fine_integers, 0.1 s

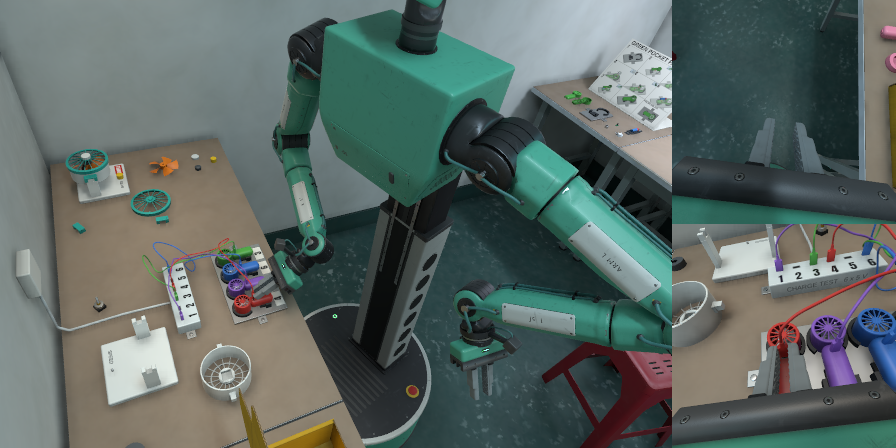R 324 -152 63, 78 -26 -56, -31 -95 1, 11. L 166 438 193, 20 51 -84, 93 -37 -1, 22. Base. Camera 795 531 1126, -54 -49 -69, -73 67 9
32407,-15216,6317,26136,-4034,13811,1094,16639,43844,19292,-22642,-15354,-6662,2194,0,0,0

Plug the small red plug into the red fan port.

32320,-15169,5585,26146,-4026,13787,0,16611,43847,19293,-22640,-15357,-6672,2194,-1,-3,2
